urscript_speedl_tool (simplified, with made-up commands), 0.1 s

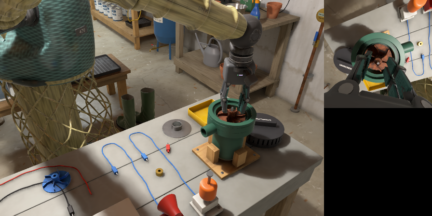R 210 468 680, 0 100 0, -100 0 7, 42. Camera 688, -1 57 82, 100 3 0

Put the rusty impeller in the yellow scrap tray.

speedl(in_tool([-0.001, 0.003, 0.034, 0.00, 0.00, 0.00]), a=5)
rq_move(159)
